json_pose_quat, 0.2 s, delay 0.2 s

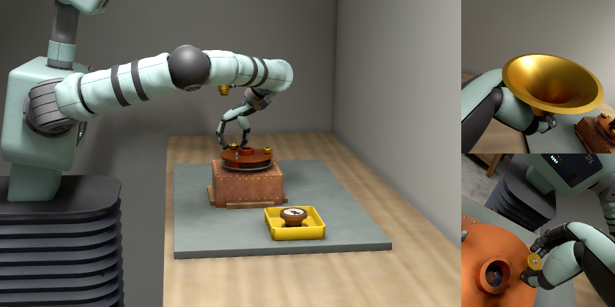R 493 -76 978, -1 1 -100, -92 39 1, 30, tips 12 19 104, 20 61 105, 5 61 105. L 499 304 1078, 0 -95 -31, -100 0 0, 28, tips 13 -19 105, 20 -58 105, 5 -60 105. Base. Camera 349 -1661 1363, 8 97 -25, 100 -9 -1
{"right": {"position": [0.493, -0.076, 0.978], "rotation": [0.000, 0.550, -0.835, -0.005], "gripper": 0.030, "thumb": [0.012, 0.019, 0.104], "index": [0.020, 0.061, 0.105], "middle": [0.005, 0.061, 0.105]}, "left": {"position": [0.499, 0.304, 1.078], "rotation": [0.414, 0.572, -0.572, 0.417], "gripper": 0.028, "thumb": [0.013, -0.019, 0.105], "index": [0.020, -0.058, 0.105], "middle": [0.005, -0.060, 0.105]}, "base": [0.000, 0.000, 0.000]}

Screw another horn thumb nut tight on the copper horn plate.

{"right": {"position": [0.492, -0.076, 0.979], "rotation": [0.001, 0.868, -0.497, 0.000], "thumb": [0.012, 0.018, 0.104]}, "left": {"position": [0.498, 0.304, 1.078], "gripper": 0.013, "thumb": [0.014, -0.032, 0.102], "index": [0.019, -0.051, 0.104], "middle": [0.005, -0.054, 0.104]}}
